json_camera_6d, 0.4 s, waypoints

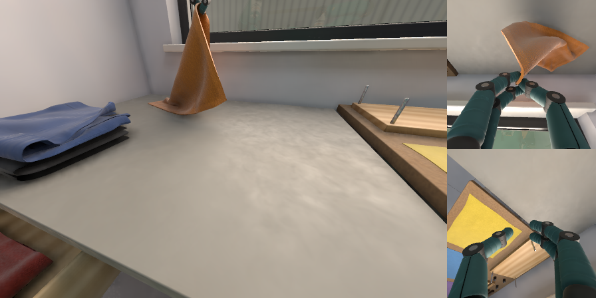R 271 -125 136, 7 72 69, -50 -58 65, 27, tips 0 -23 145, 12 21 147, -12 21 147. L -58 -363 375, 15 63 76, -92 -20 34, 0, tips 0 3 145, 12 -8 148, -12 2 144. Base. Head 14 32. Camera 979, 0 -85 -52
{"right": {"position": [0.271, -0.125, 0.136], "rotation": [-0.866, 0.388, -0.315, -0.495, -0.580, 0.647], "gripper": 0.027, "thumb": [0.000, -0.023, 0.145], "index": [0.012, 0.021, 0.147], "middle": [-0.012, 0.021, 0.147]}, "left": {"position": [-0.058, -0.363, 0.375], "rotation": [-0.363, 0.753, -0.549, -0.920, -0.196, 0.340], "gripper": 0.000, "thumb": [0.000, 0.003, 0.145], "index": [0.012, -0.008, 0.148], "middle": [-0.012, 0.002, 0.144]}, "base": [0.000, 0.000, 0.000], "head": [0.250, 0.550]}

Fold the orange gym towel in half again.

{"right": {"position": [0.271, -0.125, 0.135], "rotation": [-0.866, 0.388, -0.315, -0.495, -0.580, 0.647], "gripper": 0.027, "thumb": [0.000, -0.023, 0.146], "index": [0.012, 0.021, 0.147], "middle": [-0.012, 0.021, 0.147]}, "left": {"position": [-0.041, -0.336, 0.323], "rotation": [-0.525, 0.663, -0.534, -0.836, -0.285, 0.469], "gripper": 0.000, "thumb": [0.000, -0.026, 0.124], "index": [0.012, 0.020, 0.132], "middle": [-0.012, 0.021, 0.133]}, "base": [0.000, 0.000, 0.000], "head": [0.252, 0.549]}
